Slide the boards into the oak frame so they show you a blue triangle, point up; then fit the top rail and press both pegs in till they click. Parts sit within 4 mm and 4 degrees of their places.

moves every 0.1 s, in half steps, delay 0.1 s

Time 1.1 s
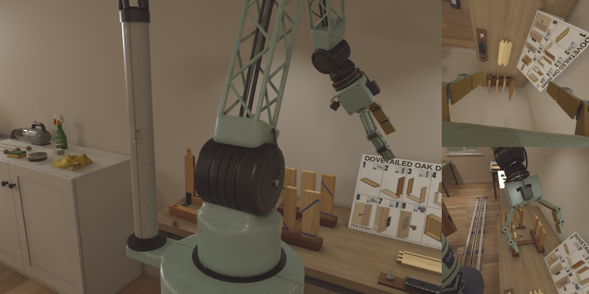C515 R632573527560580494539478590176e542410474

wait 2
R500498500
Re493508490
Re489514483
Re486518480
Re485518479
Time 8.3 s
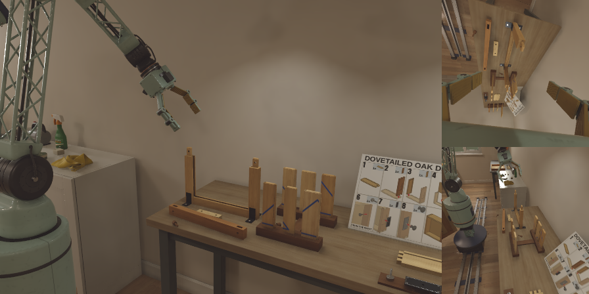C515 R467573627560580494539478589176e364437552

R555500474522534500460
R576502465530548499460
R594502457538558499460
R601504456539562497460
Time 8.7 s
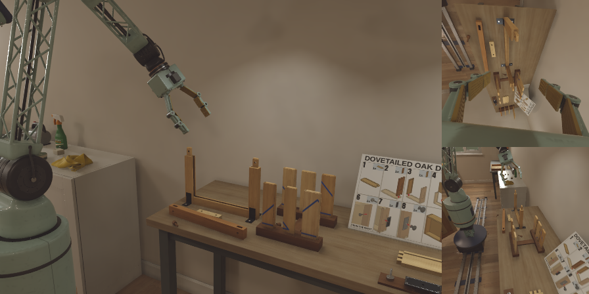C515 R478573623558581492558466574133e368437553

R604508458538564496460
R604510458537566494460
R604512458537568494460
R605516462537568494461
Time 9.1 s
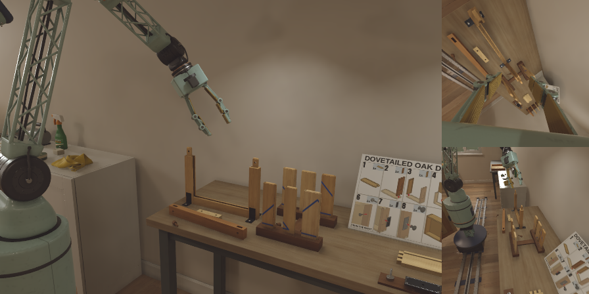C515 R499575614553584490583451528075e380440555

R604520465536568492500
R606522467535570491500
R607524468534570489500
R608526470533570487500
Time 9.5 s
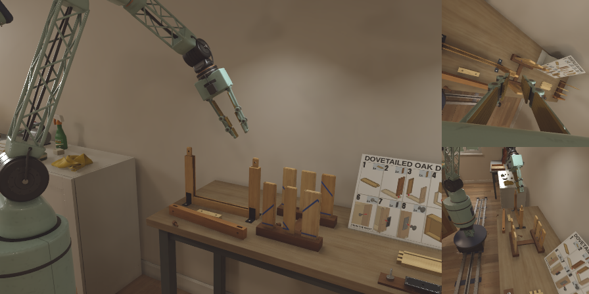C515 R521579606548586486581450471036e397445559

R606530474533570487500
R607534476533570487500
R606536478531570486500
R606538481531570486500
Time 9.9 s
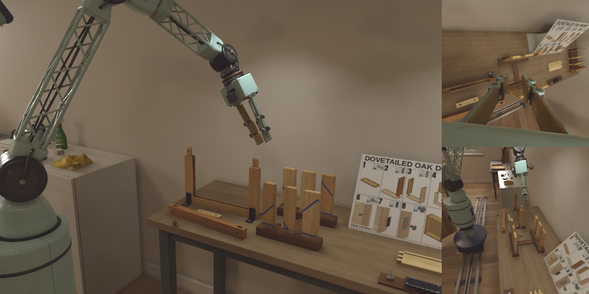C515 R546586600544588483546461420036e420457564

R605544484531572486500
R604546485529572485500
R601548489526570485500
R600548490525566483500
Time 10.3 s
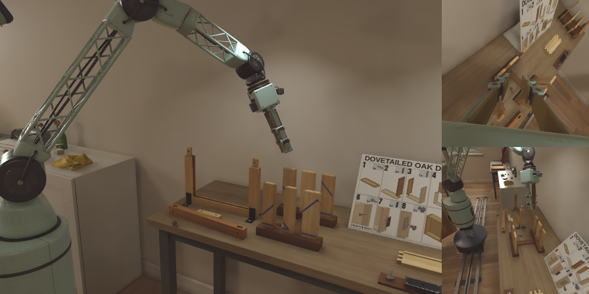C515 R567595596540590480495480402036e440471568

R589546492523560484500
R573540496519550485500
R550528499513534487500
R532518500508522490500
